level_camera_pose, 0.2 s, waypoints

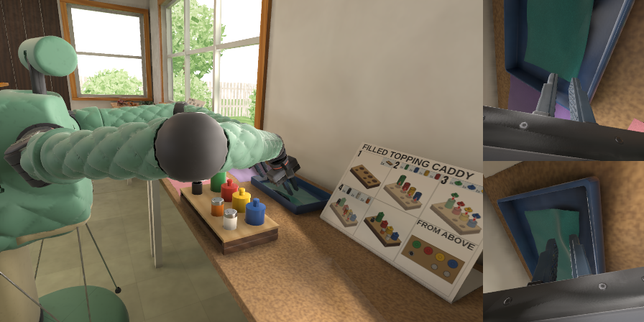R 209 387 945, 48 84 25, -74 54 -40, 17. L 116 386 1122, 47 84 25, -75 54 -39, 17. Base. Camera 1235, 1 29 96, 100 -5 0
R552597486548584525426554460017 L529596530547584525425554461017 B500500500

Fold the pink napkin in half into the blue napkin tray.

R550591486542588522422547459017 L527591530541589522421547459017
